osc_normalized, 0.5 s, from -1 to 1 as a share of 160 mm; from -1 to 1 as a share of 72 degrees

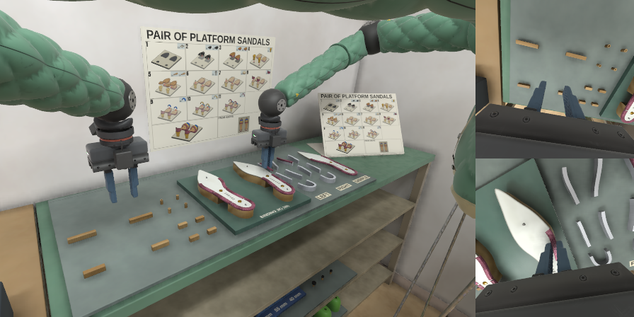R 660 -98 79, 0 0 -100, -36 -93 0, 9. L 709 382 131, 0 0 -100, -19 -98 0, 34. Camera 172 621 441, 61 -70 -37, -74 -67 4

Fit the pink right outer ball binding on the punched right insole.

[-0.011, -0.006, -0.071, -0.001, 0.001, -0.007, 0.90, 0.000, 0.001, 0.000, 0.000, 0.000, 0.000, 0.38]
